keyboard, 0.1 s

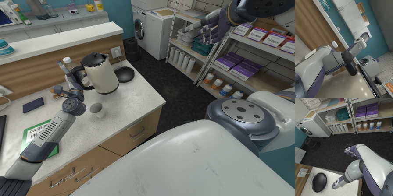R 176 156 417, -63 59 51, 76 33 56, 96, tips 15 -12 123, 21 106 124, 4 106 125, -13 107 122, -28 104 102. L -348 337 443, 40 -16 90, 92 6 -39, 0, tips 113 -47 53, 20 -36 70, 6 -36 67, -9 -33 62, -30 -49 106. Base. Head -34 54. Camera 562, 0 81 58, 100 0 0

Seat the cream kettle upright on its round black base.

B 0 -2 0.0
